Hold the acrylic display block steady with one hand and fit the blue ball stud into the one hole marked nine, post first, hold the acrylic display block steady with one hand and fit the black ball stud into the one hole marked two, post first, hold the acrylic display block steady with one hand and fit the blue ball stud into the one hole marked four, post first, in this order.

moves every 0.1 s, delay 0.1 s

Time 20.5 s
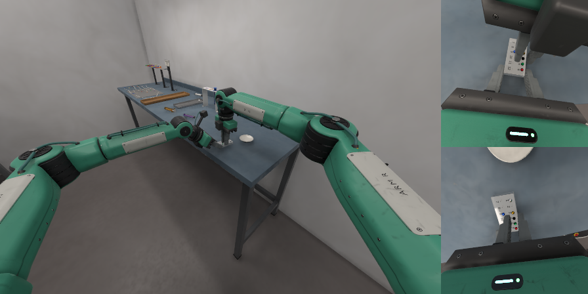C535 R505597400499600503554503416014e565548326 L498599398564564541554500416039e387566320

R501501498
hold
hold
hold
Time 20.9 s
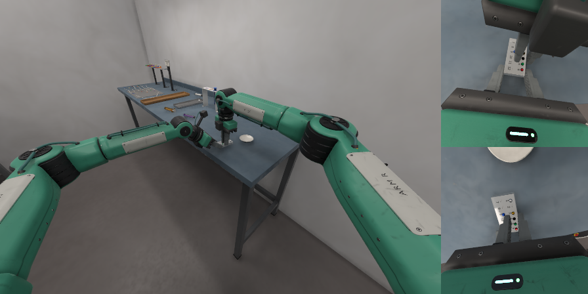C535 R505597400499600503554503416014e565548326 L498599398565564541554500416039e387566320

R500499499500501500497
hold
R501499498500500500497
hold
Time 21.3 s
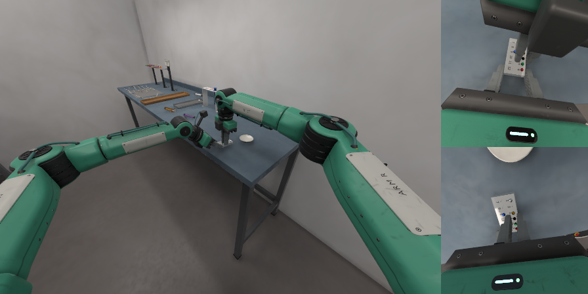C535 R505597400499600502554503416011e564548326 L498599398565564541554500416039e387566320

R501499499500500500497
hold
hold
hold
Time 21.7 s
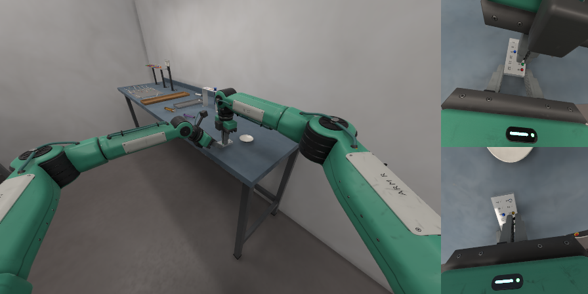C535 R505597400499600502554502416004e564548326 L498599398564564542554500416039e387566320

R501497498
R501495499500500500507
R501491499
R501489499500500501507
R502490500
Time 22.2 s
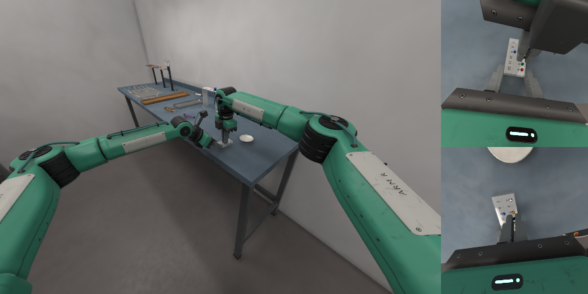C535 R505595400499600502554502416005e564547326 L498599398564564541554500416039e387566320

R505492502
R508494504
R511496505
R511498505
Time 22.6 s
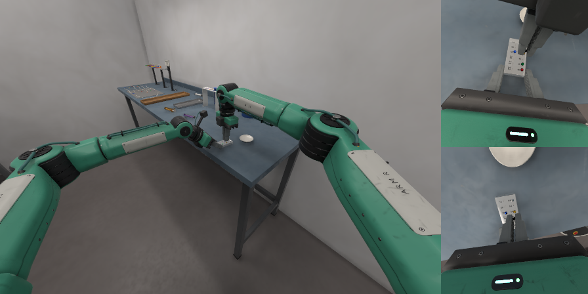C535 R507592402498600502554503416005e564546326 L498599398565564541554500416039e387566320

R510499504
R505501502
R502502499
R501503498
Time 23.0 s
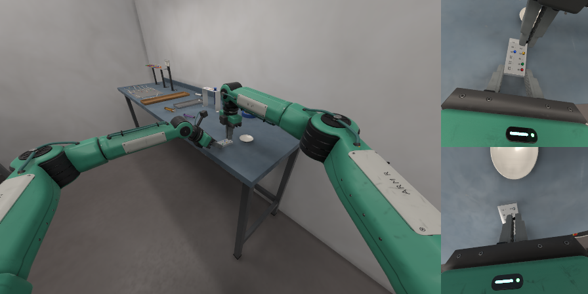C535 R510592404498600502554503416005e564546326 L498599398564564541554500416039e387566320

R501503498
hold
hold
R501499499
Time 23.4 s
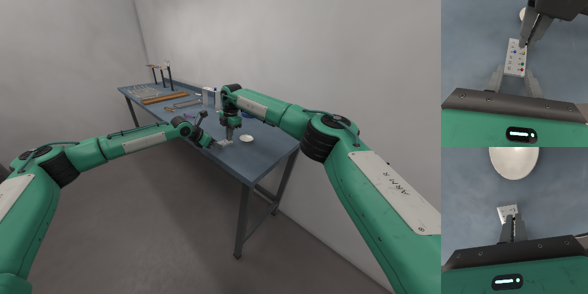C535 R510594404498600502554503416005e565547326 L498599398564564542554500416039e387566320

hold
R501499499500500500490
R501500498
hold
R502501498
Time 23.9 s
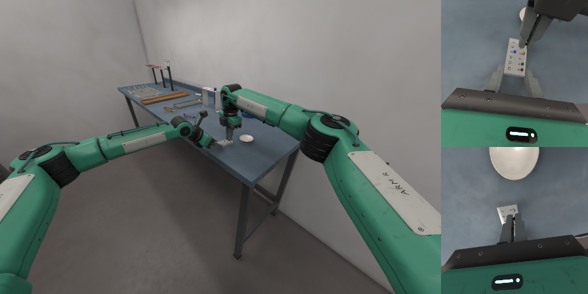C535 R510594404498600502554503416004e565547326 L498599398565564541554500416039e387566320

R501501498
R501502499
R501501499
hold
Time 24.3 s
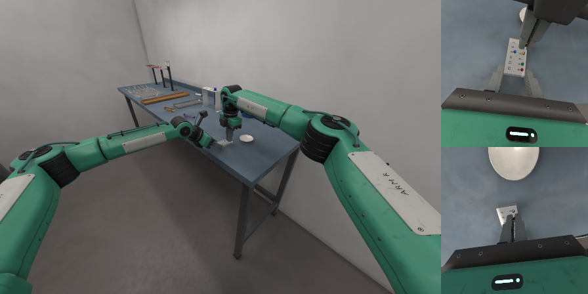C535 R510595404498600502554502416004e565547326 L498599398564564542554500416039e387566320

hold
R501501499
R500503499
R500504498
R500503498
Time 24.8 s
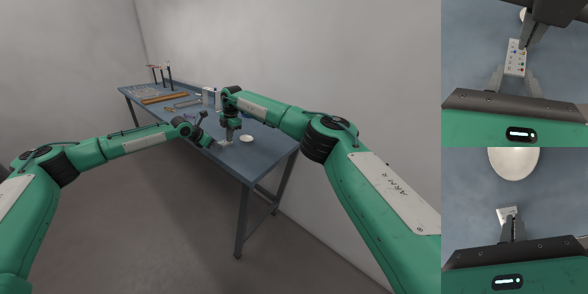C535 R510596404498600502554502416004e565548326 L498599398564564542554500416039e387566320

R501502499
R501501499500500500510
R501500499500500500505
hold
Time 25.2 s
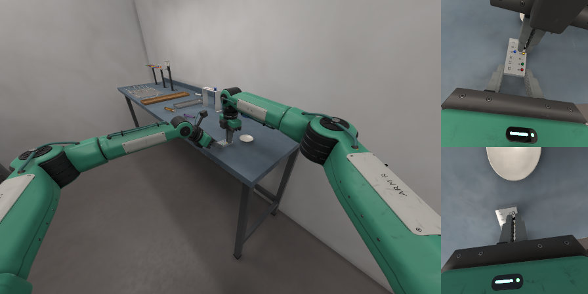C535 R510597404498600502554502416013e565548326 L498599398564564542554500416039e387566320

hold
hold
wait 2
R501495498
R501491498
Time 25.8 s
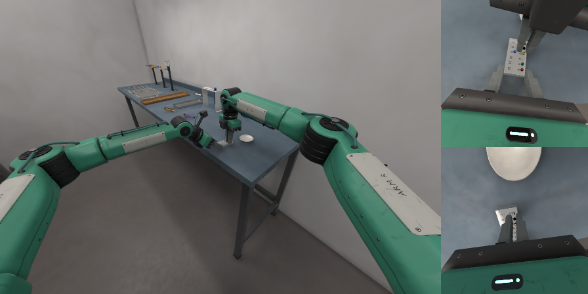C535 R510597404498600502554502416008e565549326 L498599398564564541554500416039e387566320

R498491500
R495493501
R492496502
R491498503
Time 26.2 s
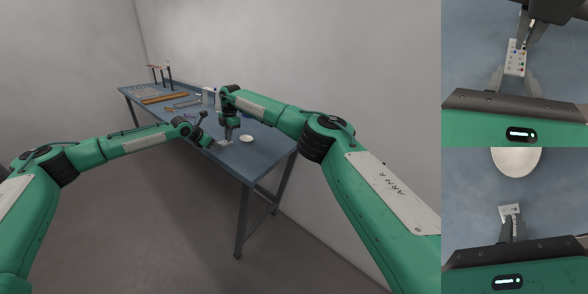C535 R509594404498600502554502416008e563547326 L498599398564564541554500416039e387566320

R491501502
R494503501
R497504500
R500504499501500500500
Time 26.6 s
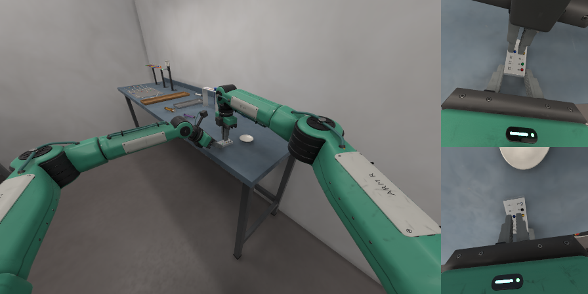C535 R505595406498600502554502416008e557548326 L498599398564564541554500416039e387566320

R501504499
R502503499
hold
R501500498
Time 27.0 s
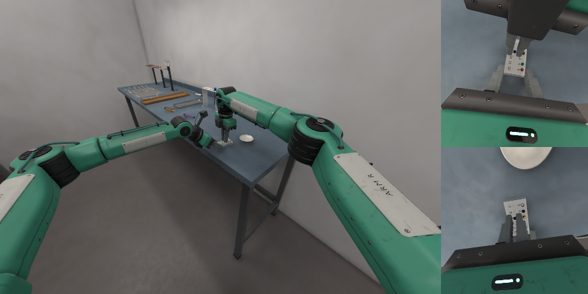C535 R505597406498600502554503416008e557549326 L498599398564564541554500416039e387566320

hold
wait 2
R501499499500500500497
hold
R501499498
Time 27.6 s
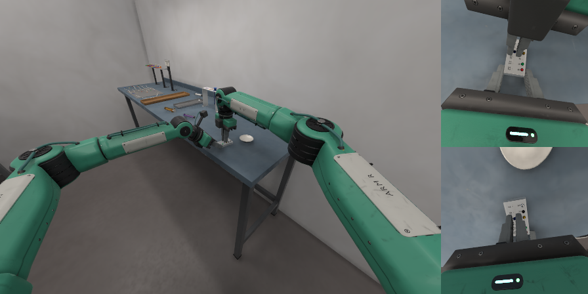C535 R505597406499600502554503416005e557549326 L498599398564564542554500416039e387566320

hold
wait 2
R501497499500500500507
R501495499
R501492498
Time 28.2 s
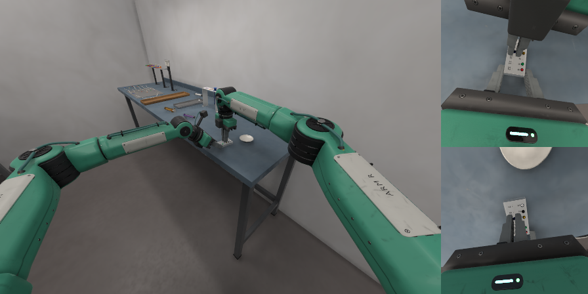C535 R505597406499600502554503416005e557549326 L498599398564564542554500416039e387566320

R501490498
R501489496
R501491494
R501494490
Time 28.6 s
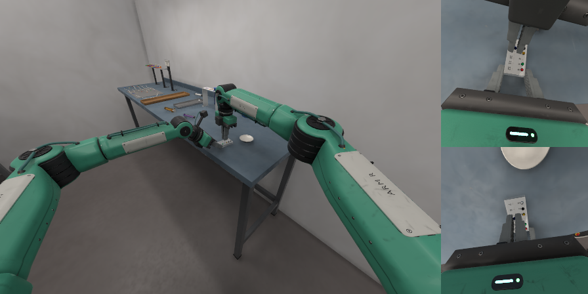C535 R505593405499600502554503416005e557547326 L498599398564564541554500416039e387566320

R501496487
R501498487
R502499490
R501501494
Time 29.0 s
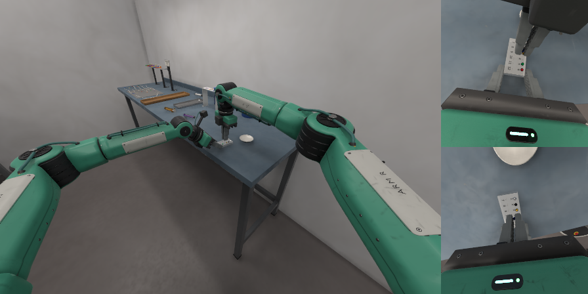C535 R505592401499600503554503416005e562546326 L498599398564564541554500416039e387566320

R500502497
R500503498
R501502498
R501501499
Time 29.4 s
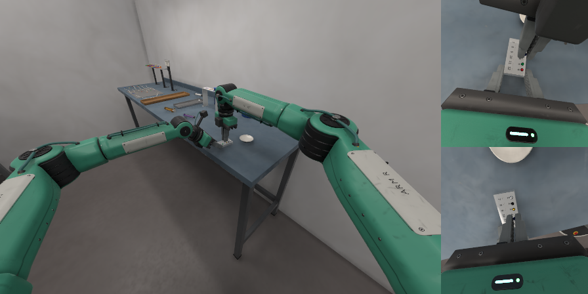C535 R505593400499600502554503416005e564546326 L498599398565564541554500416039e387566320

R501500499
hold
hold
R501500499500500500490
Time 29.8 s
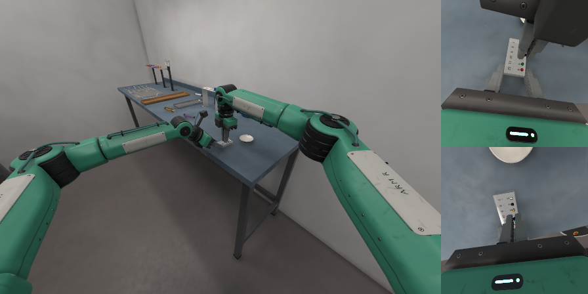C535 R505594400499600502554503416005e564546326 L498599398564564541554500416039e387566320

R501502499
R500503499
R501502498
R501501498
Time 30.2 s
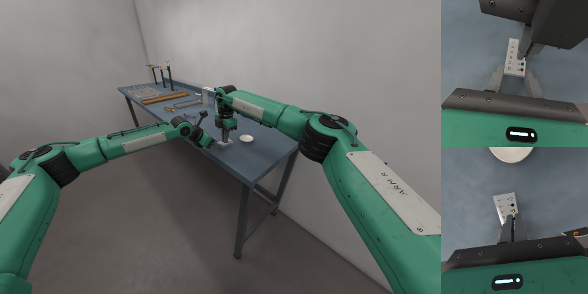C535 R505595400499600502554502416004e564547326 L498599398564564541554500416039e387566320

hold
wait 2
R501500499
R501502499
R501503498
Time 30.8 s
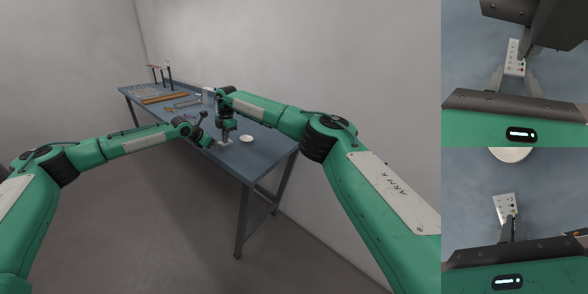C535 R505595400499600502554503416004e564547326 L498599398565564541554500416039e387566320

R501503498
R501502499
R501502499500500500510
R501501498500500500509
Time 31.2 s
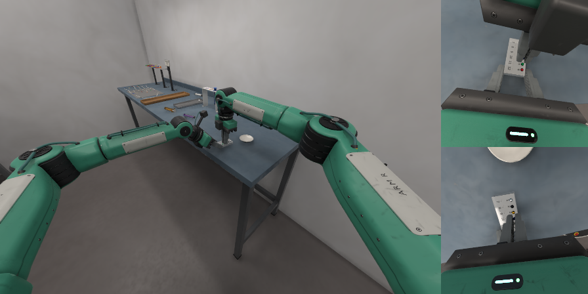C535 R505596400499600502554503416004e564548326 L498599398565564541554500416039e387566320

hold
R501499499
hold
hold
hold
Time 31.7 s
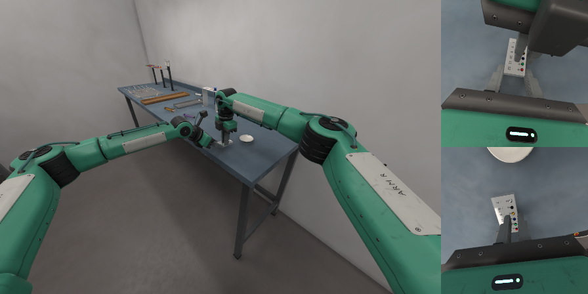C535 R505597400499600502554502416013e564548326 L498599398564564541554500416039e387566320

R501496498
R501492498
R501487499
R501483499500500500527
R500479499 L500497499
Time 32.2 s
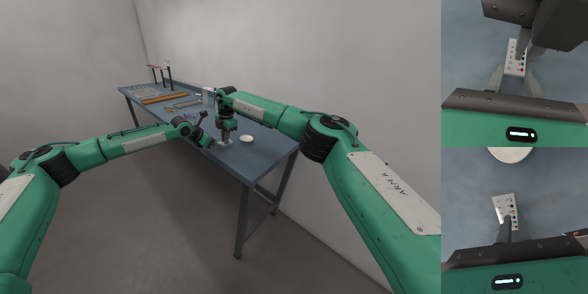C535 R505595400499600502554502416013e564547326 L498599398564564542554500416039e387566320

R501475499 L499496501
R501471499 L496495506
R501471498 L492497512
R501473498 L486498521
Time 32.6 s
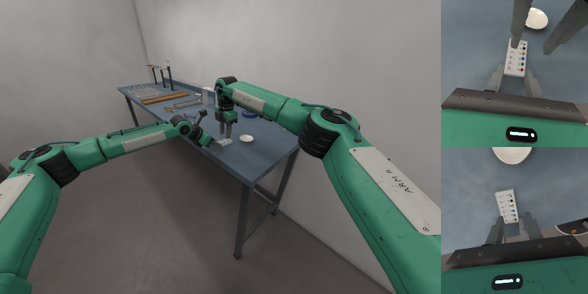C535 R505585400499600502554502416040e562542325 L497598400564564541554500416039e387566320

R501476499 L480499530
R501480499 L477499534e509504505
R501484499e492491497 L477500534
R501489498 L477498535
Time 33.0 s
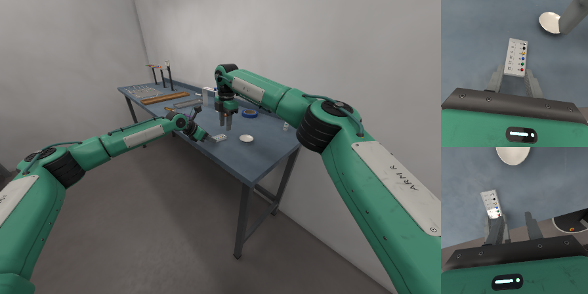C535 R505575400499600502554502416040e559537324 L489598411565564541554500416039e389567321

R501492498 L478498534
L480500530
L484499524
L489499516
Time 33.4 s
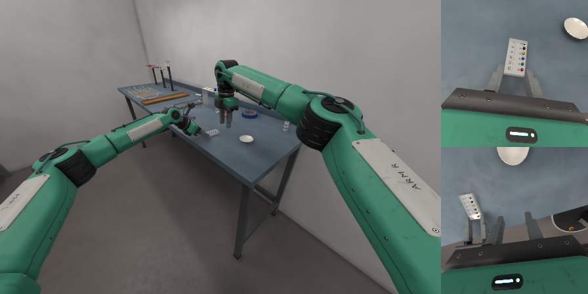C535 R506574400499600502553502415040e559537323 L481600425565564541553500415039e395571324

L492500510
L497501505
L500501501
hold
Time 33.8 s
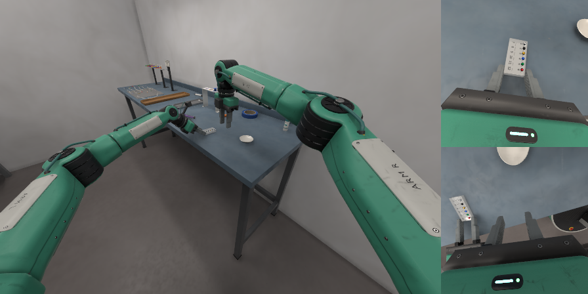C535 R506574399499600502553502415040e559537323 L477600431565564541553500415039e398572325

hold
L501499499500500500523
hold
hold
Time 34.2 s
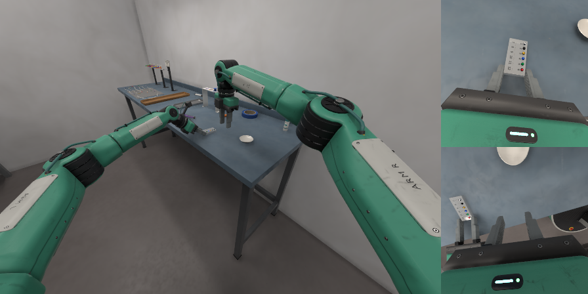C535 R506574400499600502553502415040e559537323 L478601431565564541553500416048e398572325

hold
L500498498
L498496496
L495492495
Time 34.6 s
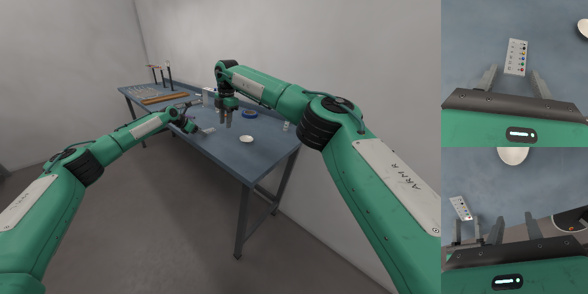C535 R506574400499600502553502415040e559537323 L477601431565564541553500415062e398572325

L489485491
L484479488
L480476486
L480475485
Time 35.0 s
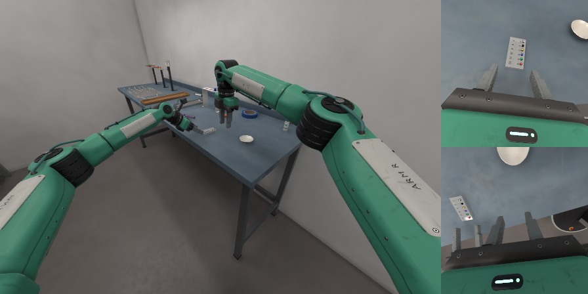C535 R506574399499600502553502415040e559537322 L472594427565564541554500416062e393570323

L482477486
L485480489e488491493
L490486492
L494491494
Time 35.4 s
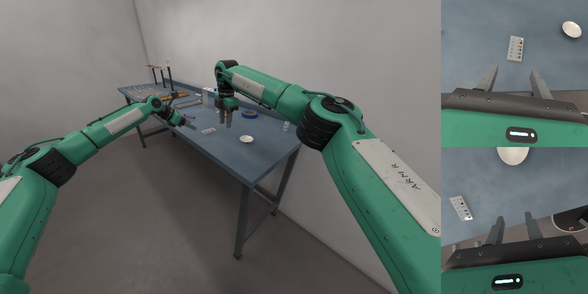C535 R506574400499600502553502415040e559537323 L464586423565564541554500416062e385567319

L498496496
hold
L501498499
hold
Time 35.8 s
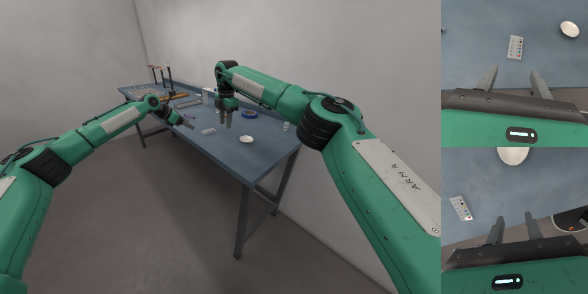C535 R506574400499600502553502415040e559537323 L463585421565564541553500416062e383566318

hold
hold
hold
hold
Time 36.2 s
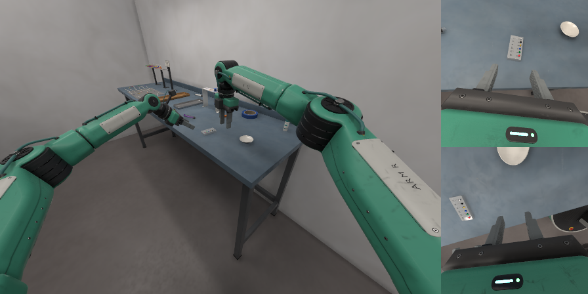C535 R506574400499600502553502415040e559537323 L463585422565564541553500415062e383566318

hold
hold
hold
hold
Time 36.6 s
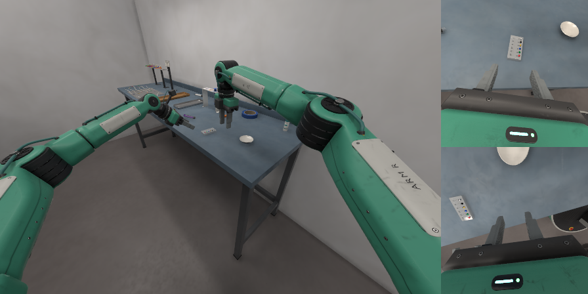C535 R506574400499600502553502415040e559537323 L463585422565564541553500415062e383566318

done
